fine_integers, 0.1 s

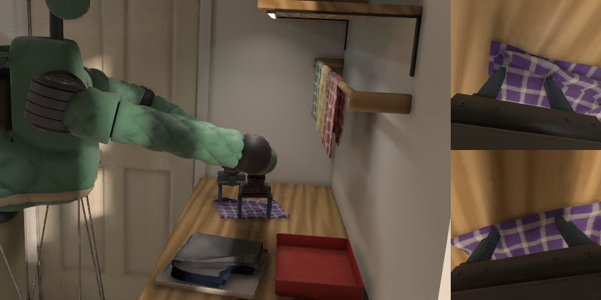R 748 234 814, 0 0 -100, -100 7 0, 100. L 684 385 817, 0 -1 -100, 100 -7 0, 70. Base. Camera 251 -1641 1529, 19 95 -23, 98 -18 5
74777,23434,81398,-21412,22961,14,10025,68370,38521,81671,22993,21371,-74,6984,0,0,0

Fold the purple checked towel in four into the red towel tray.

74738,23425,81188,-21404,22957,5,10029,68461,39705,81670,22992,21378,-78,6984,-2,8,0
